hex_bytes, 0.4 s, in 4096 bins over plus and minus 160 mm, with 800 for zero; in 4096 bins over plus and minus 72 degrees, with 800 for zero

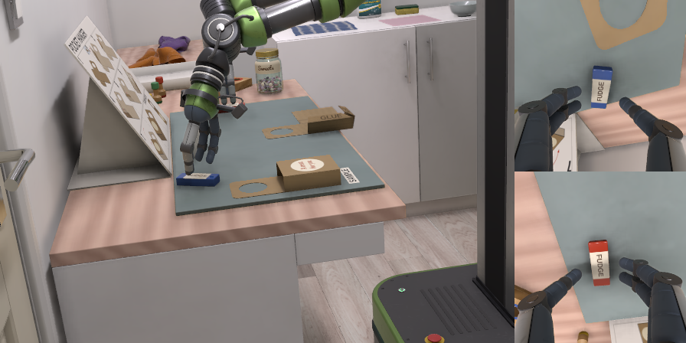R -118 438 1915, 1 100 0, 4 0 -100, 53, tips 0 -35 145, 12 35 147, -12 34 147. L -156 433 1364, -20 98 6, -33 -1 -94, 54, tips 0 36 145, 12 -35 147, -12 -35 147. Base. Camera 489, -3 32 95, 100 10 0

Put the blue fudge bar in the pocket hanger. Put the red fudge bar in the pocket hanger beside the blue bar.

7FE8048A8800800800A8980083D8008007C27FF8007C57FF8167FD8A480480280FA6D8007C980380083E7FF8008387FF800800800
